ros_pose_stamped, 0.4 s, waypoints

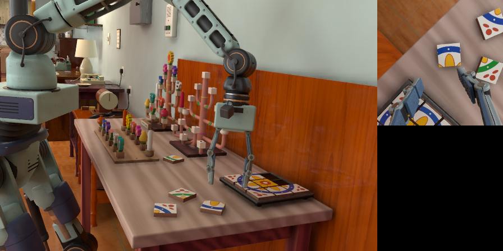R 594 -117 71, -2 -12 -99, -100 0 2, 70. Camera 569 -1005 379, -9 98 -20, 99 10 6
pose: {position: {x: 0.5937, y: -0.1173, z: 0.0714}, orientation: {x: 0.706, y: -0.706, z: 0.034, w: 0.050}}
gripper: {position: 0.0698}

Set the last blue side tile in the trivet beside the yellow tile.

pose: {position: {x: 0.5634, y: -0.1545, z: 0.0565}, orientation: {x: 0.639, y: -0.765, z: 0.053, w: 0.065}}
